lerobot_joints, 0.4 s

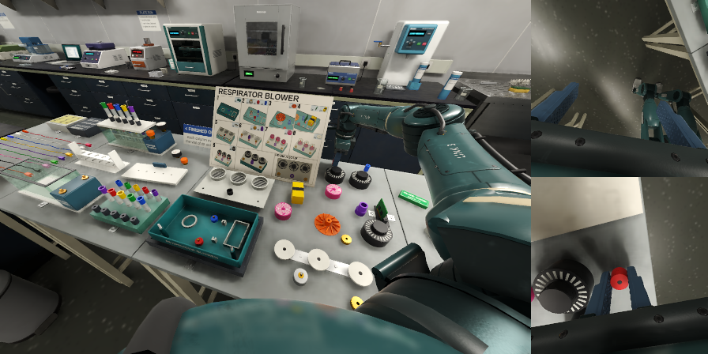R joints 93 53 -121 40 -66 73 116, 525 -569 29, 1 0 -100, 73 -68 1, 23. L joints -7 114 18 104 116 -94 20, 373 424 265, 0 0 -100, 0 -100 0, 110. Torso joints 390. Base. Head -26 41. Camera 105 -37 475, 68 -33 -66, -43 -90 0
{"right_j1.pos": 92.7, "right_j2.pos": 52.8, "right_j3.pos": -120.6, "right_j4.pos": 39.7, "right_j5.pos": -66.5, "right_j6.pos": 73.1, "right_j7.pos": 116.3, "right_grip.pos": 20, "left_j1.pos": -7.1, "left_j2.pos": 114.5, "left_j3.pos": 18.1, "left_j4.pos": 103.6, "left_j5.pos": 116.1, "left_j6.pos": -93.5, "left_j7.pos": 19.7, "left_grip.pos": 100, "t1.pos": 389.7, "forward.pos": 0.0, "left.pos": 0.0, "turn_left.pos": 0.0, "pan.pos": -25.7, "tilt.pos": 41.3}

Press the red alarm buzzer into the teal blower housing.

{"right_j1.pos": 109.6, "right_j2.pos": 66.7, "right_j3.pos": -123.6, "right_j4.pos": 67.9, "right_j5.pos": -77.1, "right_j6.pos": 78.4, "right_j7.pos": 131.0, "right_grip.pos": 12, "left_j1.pos": -7.1, "left_j2.pos": 114.5, "left_j3.pos": 18.1, "left_j4.pos": 103.6, "left_j5.pos": 116.1, "left_j6.pos": -93.5, "left_j7.pos": 19.8, "left_grip.pos": 100, "t1.pos": 389.7, "forward.pos": -0.1, "left.pos": 0.1, "turn_left.pos": 0.0, "pan.pos": -25.7, "tilt.pos": 41.3}
